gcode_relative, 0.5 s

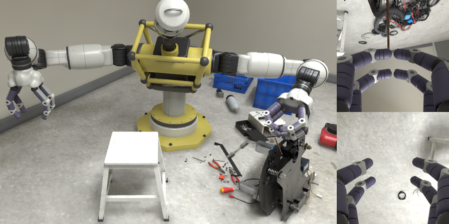R 780 -590 511, 0 0 -100, -16 99 0, 105, tips 29 -65 234, 29 65 235, -29 65 235, -29 -65 235. L 762 588 528, 74 -38 -56, 55 82 16, 3, tips 29 14 211, 29 -15 211, -29 -15 211, -29 15 210. Camera 1892 290 1221, -86 -15 -49, -18 98 2

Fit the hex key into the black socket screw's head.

T1 G91 G1 X0.1 Y0.1 Z0.0 A0.0 B0.0 C0.0 S105.5
T2 G91 G1 X2.2 Y1.6 Z1.4 A0.0 B0.0 C0.0 S0.0
T2 M100 (thumb) 0.0 -3.1 -1.6
T2 M100 (index) 0.0 5.0 -1.5
T2 M100 (middle) 0.0 4.6 -1.7
T2 M100 (ring) 0.0 -4.9 -1.5
